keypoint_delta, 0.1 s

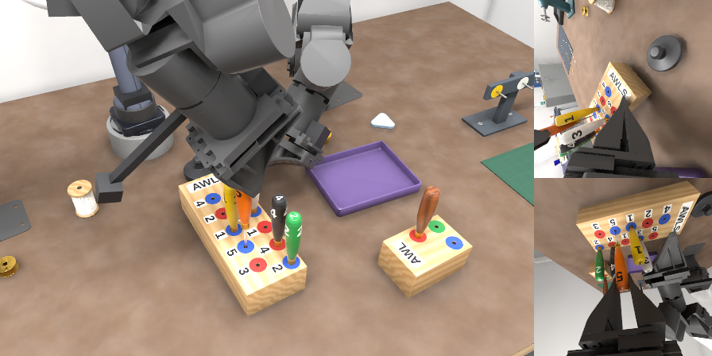R -20 358 371, 49 82 29, -49 -1 87, 17. L -47 450 492, -49 68 -54, 40 73 56, 0. Camera 504, 0 69 73, 100 0 0

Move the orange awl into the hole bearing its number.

R500501500495499509505500491
